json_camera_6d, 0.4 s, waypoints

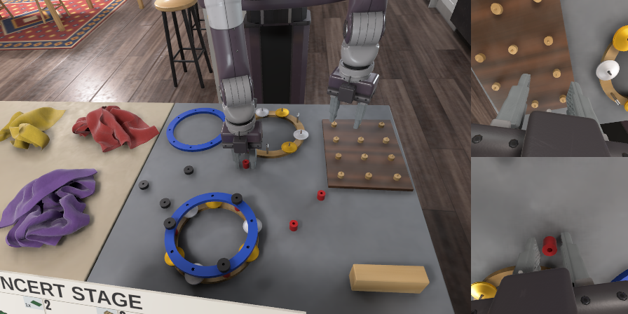R 27 14 791, 11 69 71, -99 -1 17, 30. L 271 -95 736, 10 69 71, -84 -33 44, 49. Base. Camera 592, -10 -70 -71
{"right": {"position": [0.027, 0.014, 0.791], "rotation": [-0.125, 0.719, -0.684, -0.986, -0.014, 0.166], "gripper": 0.030}, "left": {"position": [0.271, -0.095, 0.736], "rotation": [-0.538, 0.642, -0.547, -0.836, -0.326, 0.441], "gripper": 0.049}, "base": [0.000, 0.000, 0.000]}

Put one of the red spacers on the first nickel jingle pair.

{"right": {"position": [0.027, 0.014, 0.791], "rotation": [-0.126, 0.720, -0.682, -0.986, -0.016, 0.165], "gripper": 0.013}, "left": {"position": [0.271, -0.095, 0.736], "rotation": [-0.538, 0.642, -0.547, -0.836, -0.326, 0.441], "gripper": 0.049}, "base": [0.000, 0.000, 0.000]}
